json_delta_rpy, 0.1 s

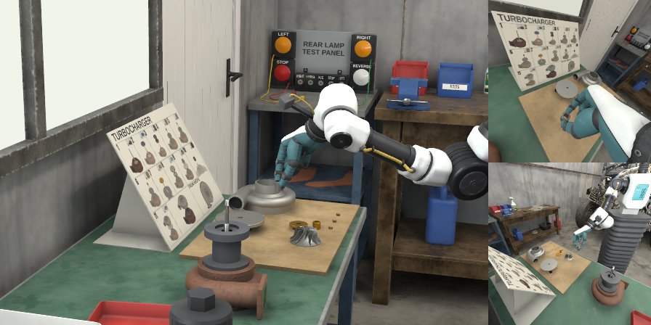R 487 -447 186, 34 0 -94, 1 -100 0, 6, tips 15 32 125, 16 62 125, 7 45 66, -10 42 58, -21 41 53. Base. Camera 1022 1155 655, -26 -93 -25, -96 27 2

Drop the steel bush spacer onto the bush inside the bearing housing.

{"arm": {"position": {"x": 15.1, "y": 16.7, "z": 5.6}, "rotation": {"roll": -0.1, "pitch": 0.2, "yaw": 2.9}, "grip": 0.00}}
